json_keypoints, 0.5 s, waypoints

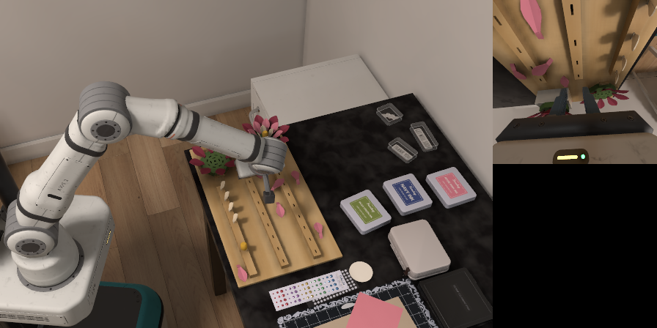R 549 245 64, -21 50 -84, -93 -37 1, 30. Base. Camera 642 -741 1258, -7 64 -76, 100 9 -2
{"arm": {"points": [574.2, 185.2, 165.1, 572.0, 254.8, 64.2, 526.0, 236.2, 64.6]}, "base": [0.0, 0.0, 0.000]}

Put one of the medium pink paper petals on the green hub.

{"arm": {"points": [592.4, 201.9, 144.7, 591.4, 272.2, 44.3, 545.2, 253.9, 44.3]}, "base": [-0.1, 0.0, 0.000]}
